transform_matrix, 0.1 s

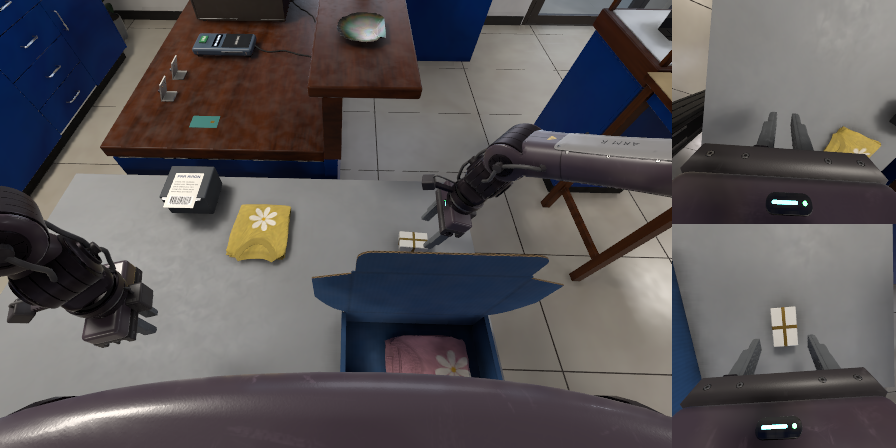R 514 -220 82, 3 29 -96, 100 -9 0, 67. L 276 323 173, 0 0 -100, 97 23 0, 20. Base. Head 0 57. Camera 124 0 720, 54 0 -84, 0 -100 0
right matrix: 0.082 0.996 0.026 0.514 0.952 -0.086 0.294 -0.220 0.296 0.000 -0.955 0.082; gripper: 0.067
left matrix: -0.233 0.973 0.001 0.276 0.973 0.233 0.001 0.323 0.000 0.001 -1.000 0.173; gripper: 0.020
base: 0.000 0.000 0.000
head: -0.001 1.000

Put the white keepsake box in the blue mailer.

right matrix: 0.083 0.996 0.027 0.517 0.953 -0.087 0.291 -0.214 0.293 0.002 -0.956 0.058; gripper: 0.064
left matrix: -0.232 0.973 0.000 0.277 0.973 0.232 0.000 0.324 0.000 0.000 -1.000 0.173
